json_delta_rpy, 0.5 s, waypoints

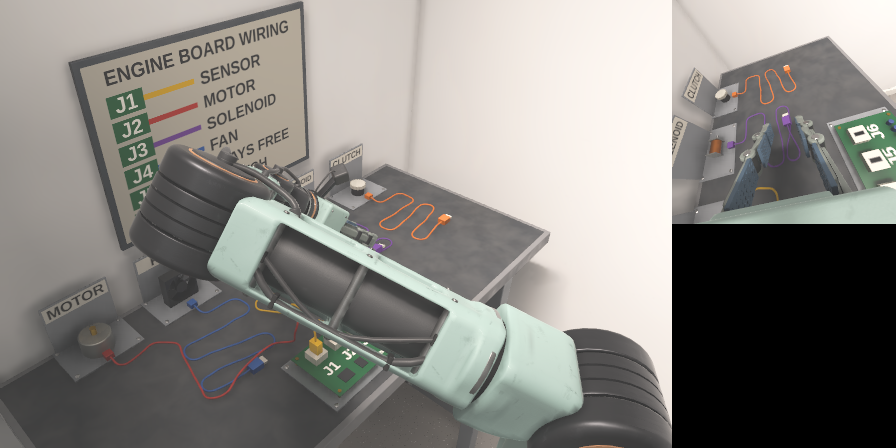R 457 -408 78, -17 -73 -66, -97 25 -4, 40. Camera 68 354 694, 41 -71 -57, -87 -49 -1

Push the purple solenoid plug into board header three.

{"arm": {"position": {"x": -0.5, "y": -13.8, "z": -21.3}, "rotation": {"roll": -5.2, "pitch": 3.4, "yaw": -1.4}}}
